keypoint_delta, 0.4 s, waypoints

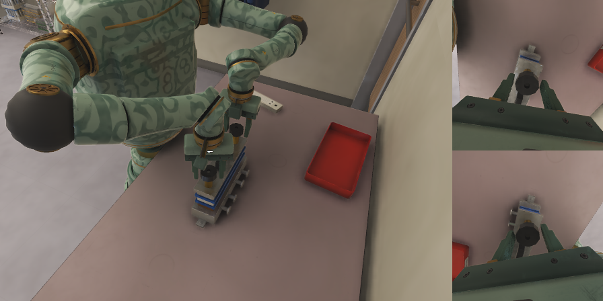R -18 574 475, 0 100 1, -100 0 -8, 54. L 58 573 645, 0 100 0, 95 0 -32, 53. Base. Camera 752, 3 72 70, 100 -5 0

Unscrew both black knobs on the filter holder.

R500500499479499499521499502 L499500501450500515549500481 B500500500
